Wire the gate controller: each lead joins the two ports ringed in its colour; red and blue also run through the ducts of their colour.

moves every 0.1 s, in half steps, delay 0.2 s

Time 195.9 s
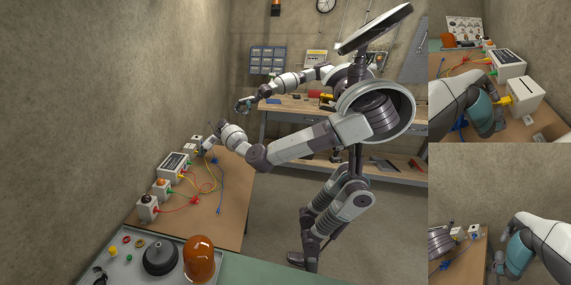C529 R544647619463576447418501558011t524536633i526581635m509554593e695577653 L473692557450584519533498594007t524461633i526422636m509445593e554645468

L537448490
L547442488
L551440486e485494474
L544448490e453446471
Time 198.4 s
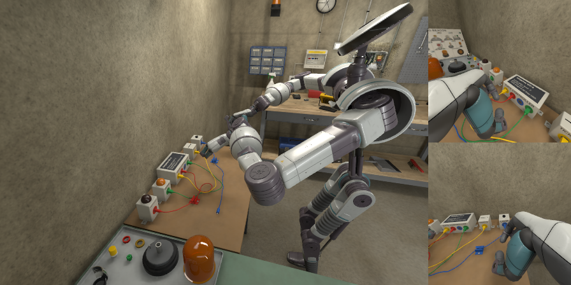C529 R530658562471580447413501548011t524536633i526581635m509554593e657599652 L488659497459581541570499571012t524464633i526419636m509445593e544616382

R475524392502496499500 L500482383501516502500e573448371
R475524392 L500482383503516501500e581444375
R475524392503498501500 L500482383503516501500e590438382
R477528391502496499500 L502484382503516501500e597438389
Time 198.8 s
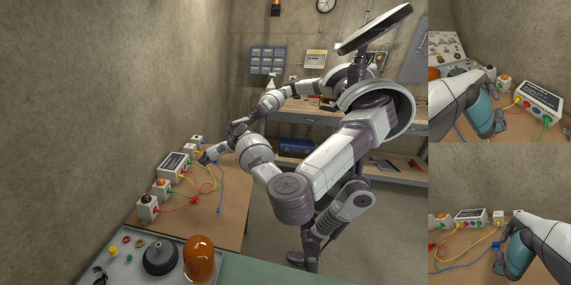C529 R526662543473580447411501546011t524536633i526581635m509554593e638610645 L488655477462581545577500564012t524464633i526419636m509445593e559606355

R474522390503496501500 L500480383503516501500e601434398
R473526393502496499500 L500484383503516501500e602432412
R475528392 L500484383503516501500
R473526393503498501500 L499482381501516502500
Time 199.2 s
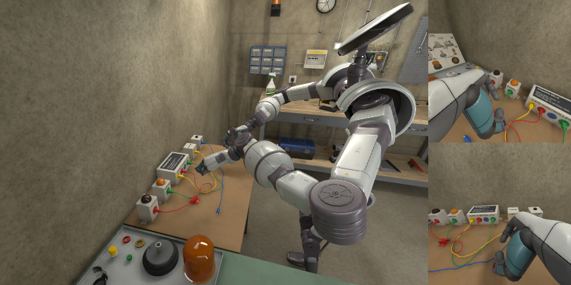C529 R521668521475581448410500544011t524536633i526581635m509554593e620621633 L488652453467580550584500555012t524464633i526419636m509445593e579593335

R478530393503496501500e424548421 L501488380503518501500
R476528394502496499500e426540419 L499484381503518501500
R474528395502496499500e431536416 L499484381503518501500
R474532395e438536412 L498486384503520501500
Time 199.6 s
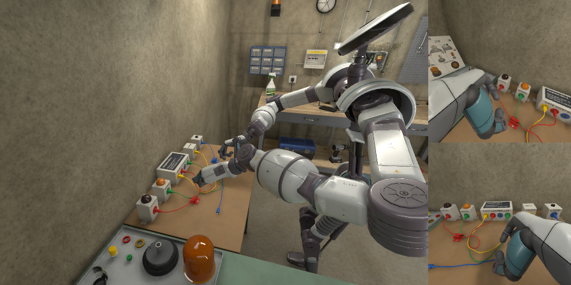C529 R516673499476582448409500542011t524536633i526581635m509554593e604631617 L488649429473579555590500544012t524464633i526419636m509445593e600580322

R476530401503496501500e445532416 L500488390503520501500
R479528409e453528421 L500486397503520501500
R483526423e462524431 L499490415503520501500
R486522438500498500500 L498492435504518502500
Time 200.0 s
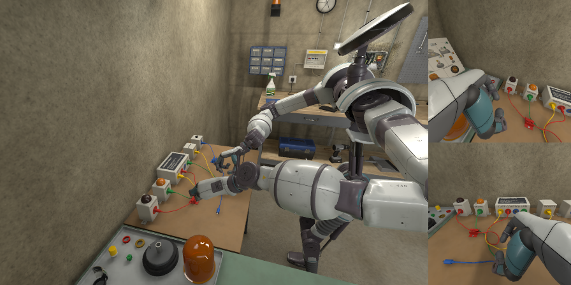C529 R511680478479583449408500539011t524536633i526581635m509554593e593637600 L489646407481578559595500531012t524464633i526419636m509445593e615570317

R488520448502496499500 L499494451503516501500
R488520453 L499494455501516502500e515494497
R488524446500498500500 L498494461501516502500e512506497
R485536429503496501500 L498498471503518501500e502510499
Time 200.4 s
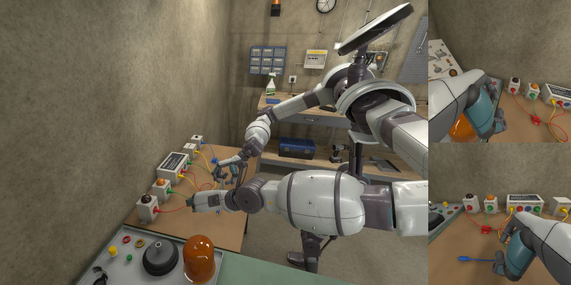C529 R508684465480584449407500537011t524536633i526581635m509554593e587641589 L489644394488577562598500519012t524464633i526419636m509445593e620566316

R482540425503494501500 L498498482503514501500
R486540442503494501500 L499502491502508499500
R492530469502496499500e490508471
R498512489
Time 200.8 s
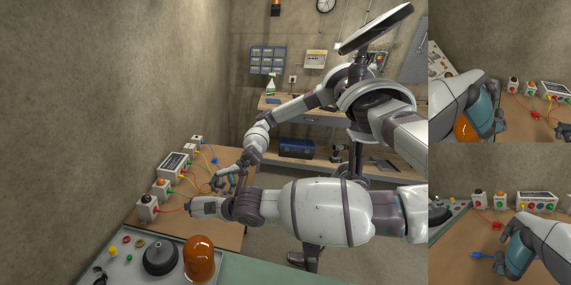C529 R505691452482585450406500534011t524536633i526581635m509554593e584644576 L489644388494576564600500509012t524464633i526419636m509445593e620568316

R500502500
hold
hold
hold
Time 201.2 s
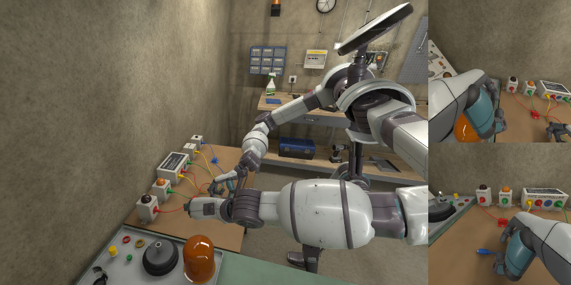C529 R504694449483585450406500533011t524536633i526581635m509554593e583644575 L489643388494576564600500508012t524464633i526419636m509445593e620568316

hold
R497504488
R495508474
R494512458501498502500e489506462
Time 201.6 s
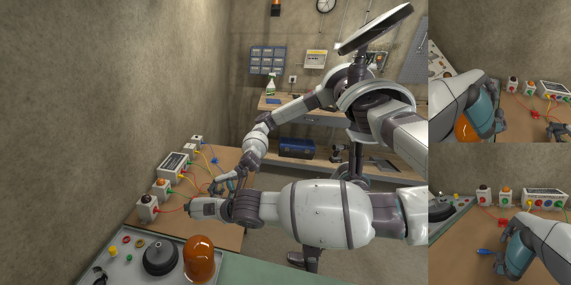C529 R504694449483585450406500533011t524536633i526581635m509554593e583644574 L489643388494576565600500509012t524464633i526419636m509445593e620568316

R492516455501498502500e487504458
R492518462
R495522477
R499522491
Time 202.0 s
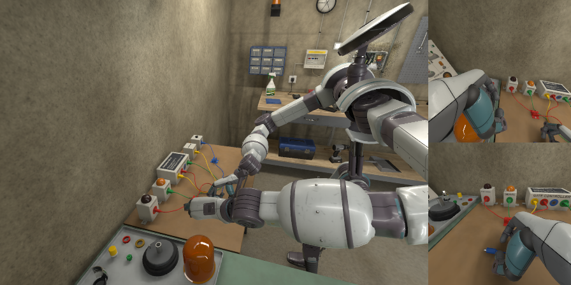C529 R503697440483585450405500532011t524536633i526581635m509554593e581646566 L489643388494576564600500509012t524464633i526419636m509445593e620568316

R501522497
R501514502
hold
Rt499500500
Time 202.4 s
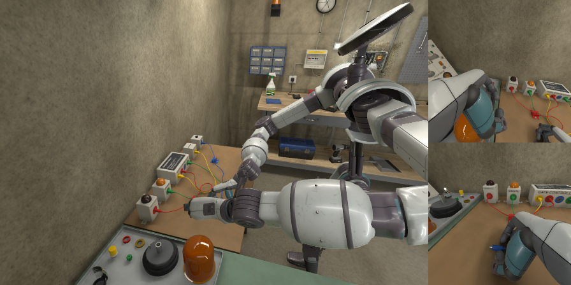C529 R502701439483585450405500532011t525536633i526581635m509554593e582648564 L489643388494576564600500509012t524464633i526419636m509445593e620568316

hold
Rt499501500i500499500
Rt499504500i500495500
hold
Ri500495500 L500500500
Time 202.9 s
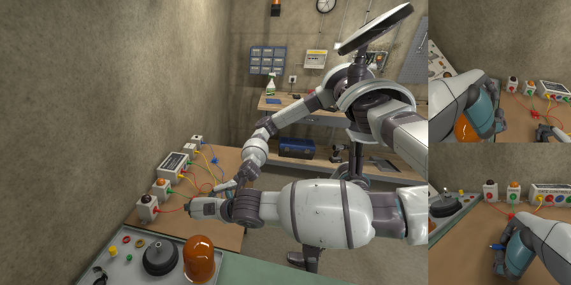C529 R503701439483585450405500532009t525537633i526579635m509554593e582648564 L489643388494576564600500509012t524464633i526419636m509445593e620568316

Ri500495500
hold
Rt499502500i500495500
Rt499503500i500495500
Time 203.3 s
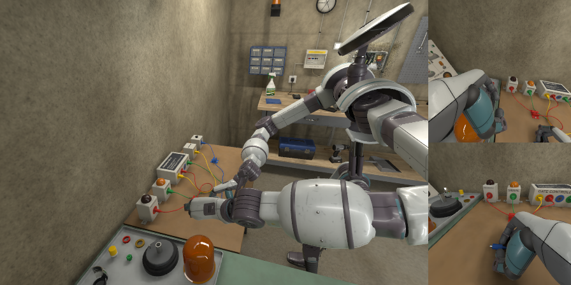C529 R503701439483585450405500532003t525540633i527573635m509554593e582648564 L489643388494576564600500509012t524464633i526419636m509445593e620568316

hold
Rt499501500i500498499
R498504501t500506497i501495496m500500497
Rt501510495i502491494m500499496
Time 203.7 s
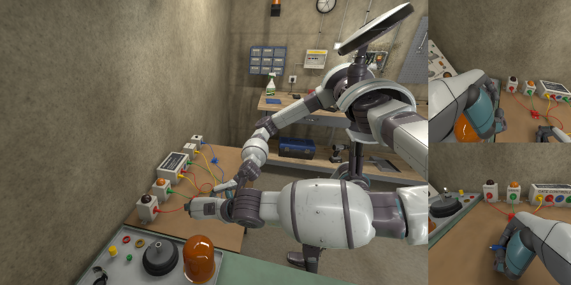C529 R503701439483585450405500532001t525541633i527570636m509554593e582648564 L489643388494576564600500509012t524464633i526419636m509445593e620568316

Rt501511495i502490494
Rt501512496i502489495m500500496
R498500501m500500496
R497486502m500500496
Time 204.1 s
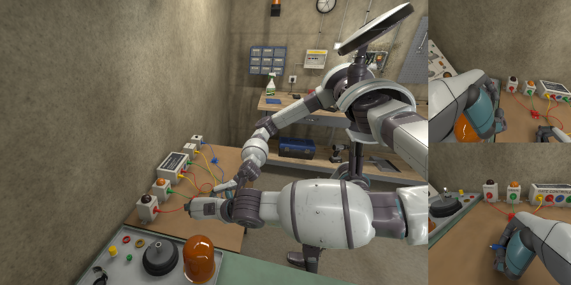C529 R503701439483585450405500532000t525542632i527569634m509553588e582648564 L489643388494576564600500509012t524464633i526419636m509445593e620568316

R492468505500502500500t501512495m500500496e489484505
R478448514500510500500t500508496i501492496m500500496e483476504
R469436525499520498500t500505498i501496498m500500496e483476499
R468438535498530497500m500500497e487486494
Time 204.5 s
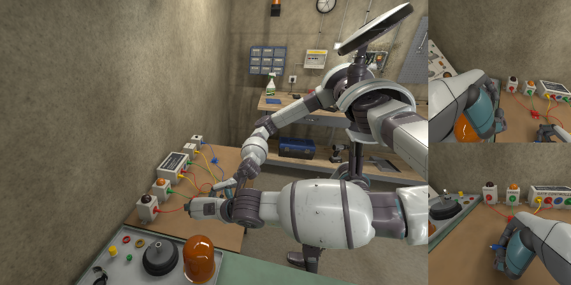C529 R500694441480585451407500537000t525542633i527569635m509554582e580645565 L489643388494576565600500509012t524464633i526419636m509445593e620568316

R469446544498538497500t501506497i501494497m500501498e492492491
R470456553499542496500t501507496i501493496m500502498e493498490
R472462559501542497500t501509496i501492496e496498493
R476472566501542497500t501510495i502491495e499502496
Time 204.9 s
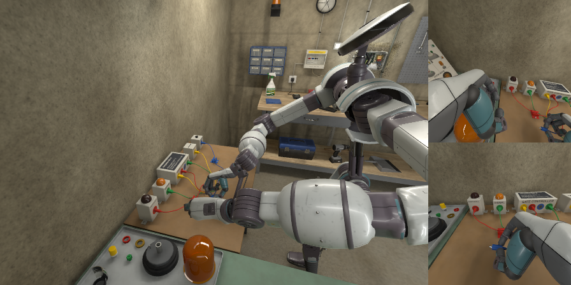C529 R494684449472585455417503556000t525542633i527570635m509555580e578643564 L489643388494576565600500509012t524464633i526419636m509445593e620568316

R478476572499542498500t501511495i502490495e502502499
R478482576499542498500i502489494e504502502
R478490579499542498500t501513494i502488494e504504502
R479494581498542497500e505506504
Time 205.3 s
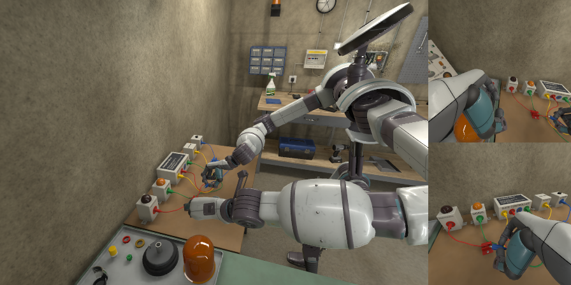C529 R489679464461585463437505577000t525542633i527569635m509556579e579644565 L489643388494576565600500509012t524464633i526419636m509445593e620568316

R480502582498542497500e507508503
R478506584499542498500e506508501
R477510582499542498500e505508497
R476516580499542498500e503508493
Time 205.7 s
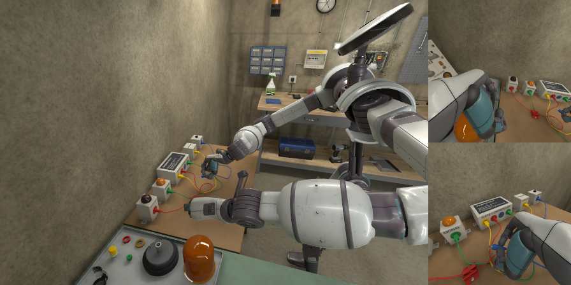C529 R484678481454585473462508592000t525542633i527569635m509556579e580645566 L489643388494576565600500509012t524464633i526419636m509445593e620568316

R475518576499542498500e502506489
R474522570499542498500e500506481
R471524565497542499500e496506476
R468530557497542499500e494504468
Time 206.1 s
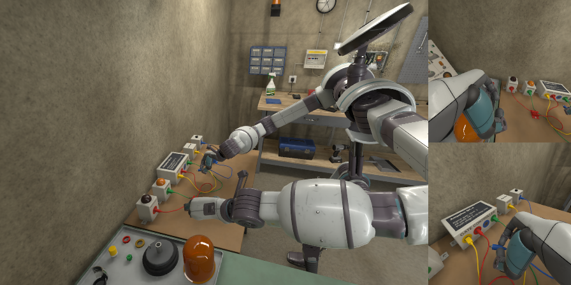C529 R477682498448585488493511599000t525542633i527569635m509556579e581646564 L489643388494576564600500509012t524464633i526419636m509445593e620568316

R466530551498542501500
R464526540498540501500
R465530530498538501500
R470524520498530501500e478484455
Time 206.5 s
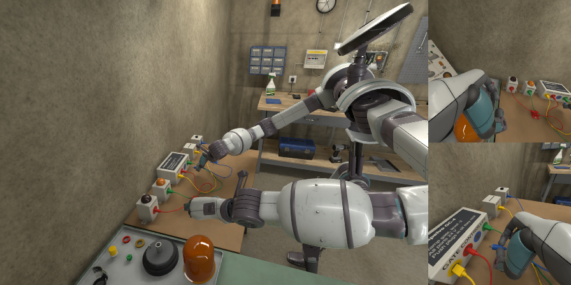C529 R471687508447585499519513597000t525542633i527569635m509556579e579647557 L489643388494576564600500509012t524464633i526419636m509445593e620568316

R478516510500520500500e479478471
R489506505500510500500e483480489
R497504502500504500500t502511495i502490495e490486499
Rt501507497i501494497e493490504
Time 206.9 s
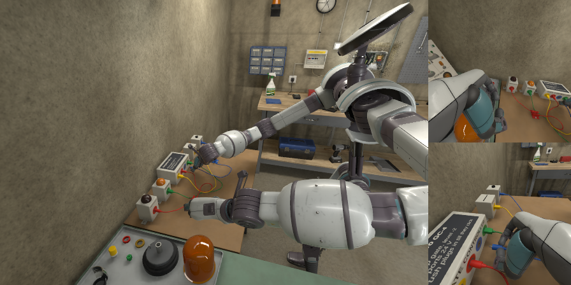C529 R466691511447585507534514593000t525542633i527569635m509556579e575644550 L489643388494576564600500509012t524464633i526419636m509445593e620568316

Rt501506497i501495498
hold
hold
R491500504
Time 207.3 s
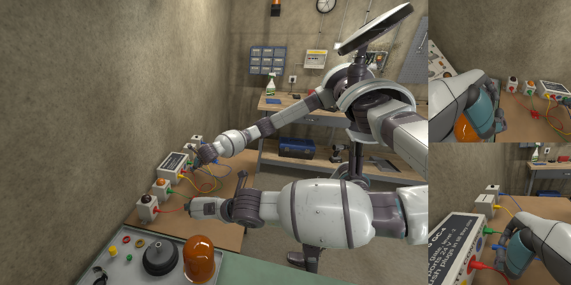C529 R466691511447585507534514593000t525542633i527570636m509556579e574642550 L489643388494576564600500509012t524464633i526419636m509445593e620568316

R483502506499500498500e488482500
R479500509498500497500e482474502
R481500508t501507497i501494497e482472502
R482502505499498498500t501506497e486476500
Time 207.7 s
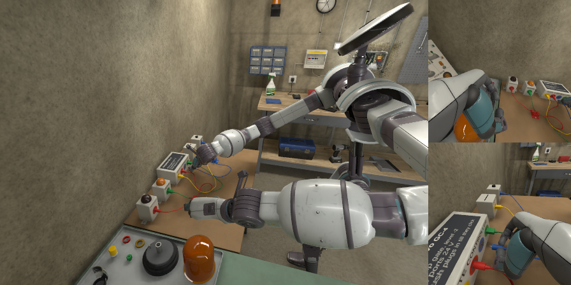C529 R463691513448585507535514593000t525542633i527570636m509556579e572639550 L489643388494576564600500509012t524464633i526419636m509445593e620568316

R482500505t500506498e487478499
R485498503e487480499
R488500503e488482500
R488500503e488480500
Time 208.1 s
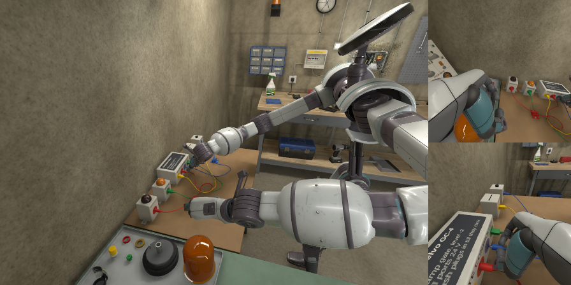C529 R460691513448585506534514593000t524542633i527569636m509556579e570635550 L489643388494576564600500509012t524464633i526419636m509445593e620568316

R489500505e491482501
Rt501508497i502492497e494490502
Rt501509496i502491496
Rt502510496i502490495
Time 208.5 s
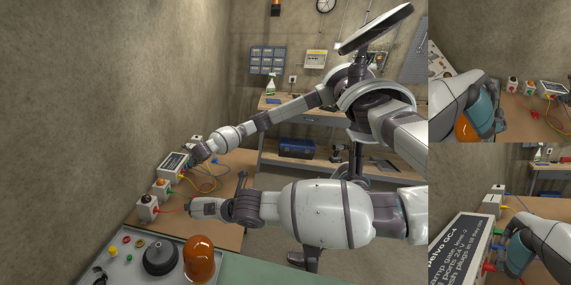C529 R459691513448585507534514593000t524542633i527569636m509556579e568632550 L489643388494576565600500509012t524464633i526419636m509445593e620568316

Rt502511495i502489494
Rt502512494i502488493
Rt502513494
hold
hold
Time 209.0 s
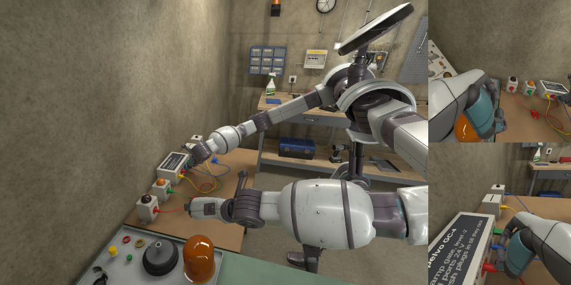C529 R459691513448585507534514593000t524542633i527569636m509556579e568632550 L489643388494576565600500509012t524464633i526419636m509445593e620568316

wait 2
R490502507t502516493i503485491
R485502510t504524487i505478485m500500501e491484501
R480502510t504526485i505475483e487476502
R475502514t504527484i505474482m500501500e488476500
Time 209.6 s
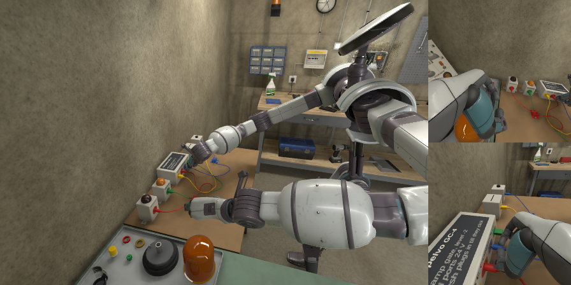C529 R458691513448585507535514593000t524543633i527569636m509556579e567631550 L490643388494576565600500509012t524464633i526419636m509445593e620568316

Rm500500499e493484500
R478504514
hold
hold
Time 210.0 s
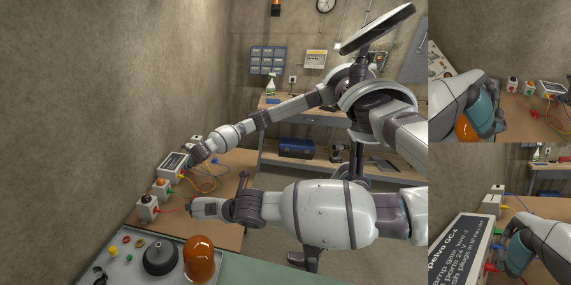C529 R458690513448585507536514592000t523544633i527570636m509556579e566628549 L490643388494576565600500509012t524464633i526419636m509445593e620568316

R489504512
R497504509t504520489i505479487
R498504508t501507497i501493496
Rt500500499i500501500
Rt500499500
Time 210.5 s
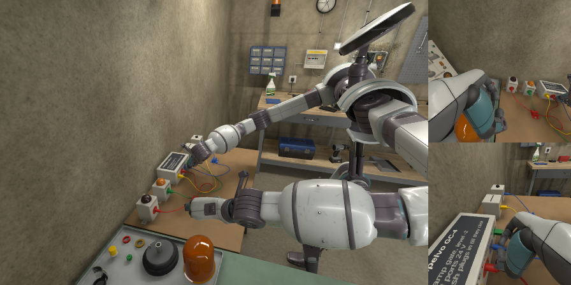C529 R458691513448585507535514592000t524543634i527569637m509556579e566629551 L489643388494576565600500509012t524464633i526419636m509445593e620568316

Ri500502500
Rt500500499i500503500
Rt499498499i499505500
Rt500494499i499511500m500499504
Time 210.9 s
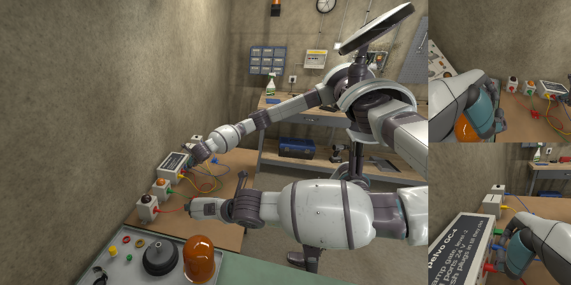C529 R458691513448585507535514593001t524541634i527569636m509556579e566629551 L489643388494576565600500509012t524464633i526419636m509445593e620568316

Rt500494500i498513500m500500507
Rt501494500i498513501m500500507
R498502511i498512501m500500508
R501506509494500502500i498511502m500500507
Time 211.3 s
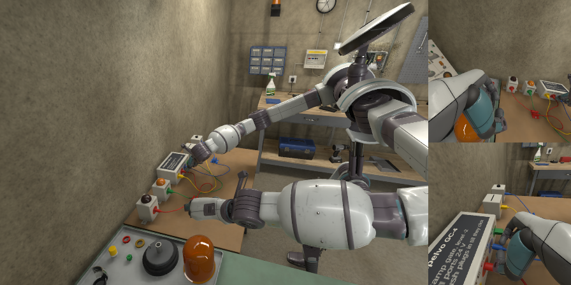C529 R458691513448585506534514593008t523536633i527574633m509555584e566629551 L489643388494576565600500509012t524464633i526419636m509445593e620568316

R505508508489500502500i498511503m500499506
R512512507483500504500
R515512505477500505500t500502501
R515516505477500505500t500504501i498509504
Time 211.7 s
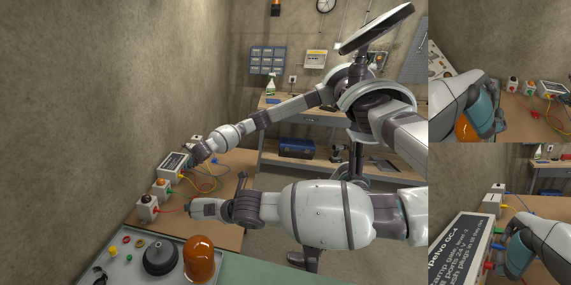C529 R459690512447585502534519592012t524533633i527578633m509554592e568630553 L489644388494576565600500509012t524464633i526419636m509445593e620568316

R509510506483500504500t500501500i499504502
R505506504489500502500t500503500i500497501
R504508502t500504499i500495500
Rt500504500i500496500
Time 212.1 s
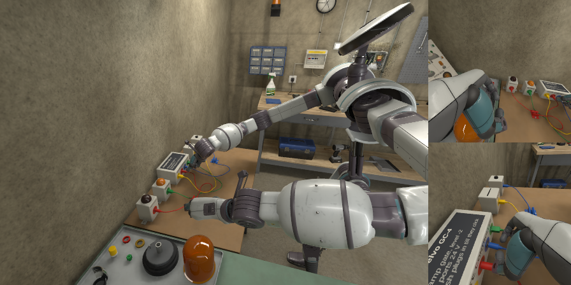C529 R461691512445583494533529590011t524536634i526580635m509554593e570633559 L489643388494576564600500508012t524464633i526419636m509445593e620568316

Ri500496501
Rt500502500i500496501
Rt500503500i500495501
Rt500504500i501495500
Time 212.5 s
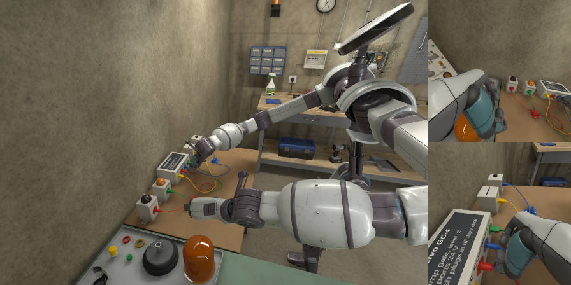C529 R461692512445583493533530589004t524540634i527574635m509554593e571634560 L489643388494576564600500508012t524464633i526419636m509445593e620568316

Rt500504500i501494500
Rt500504499i501494499
Rt500501500i501494499
Rt501505498i501495497
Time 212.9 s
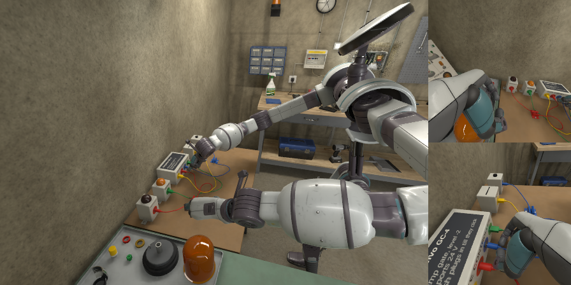C529 R461692512445583492533530589000t524543634i528567636m509554593e571634560 L489643388494576565600500509012t524464633i526419636m509445593e620568316

Rt502516492i503485491m500500497
Rt504526485i505477483m500499496
Rt505527484i506475481
Rm500500496
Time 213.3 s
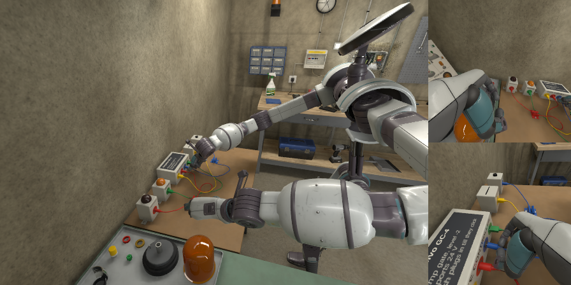C529 R461692512445583492533530589000t524546633i528566636m509554591e571634560 L489643388494576564600500509012t524464633i526419636m509445593e620568316

Rm500500496
Rm500500496
Rm500500496
hold
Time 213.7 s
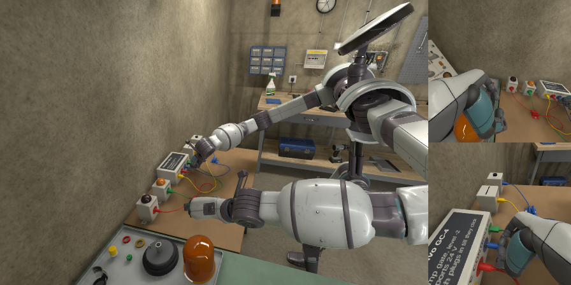C529 R461692512445583492534530589000t523547633i528566636m509554586e571634560 L489643388494576564600500509012t524464633i526419636m509445593e620568316

Rm500500496
hold
R496498501
R491496501m500501498
